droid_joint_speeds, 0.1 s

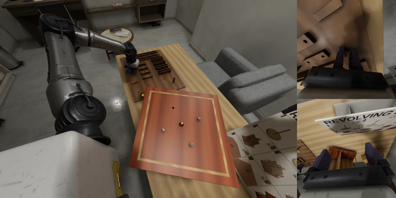R joints 110 3 -97 52 -71 97 -131, 627 4 299, 0 0 -100, 0 -100 0, 94. L joints 45 108 -76 103 -83 59 49, 264 655 27, 0 0 -100, -80 60 0, 17. Torso joints 240. Base. Head 71 58. Camera 183 65 575, 17 50 -85, 95 -33 0

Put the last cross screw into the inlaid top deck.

[0.00, 0.01, 0.00, 0.02, 0.00, -0.01, 0.00, 0.00, 0.36, 0.01, -0.20, 0.08, -0.10, 0.15, -1.36, 0.82, 0.005, 0.000, 0.000, 0.00, 0.00, 0.00]
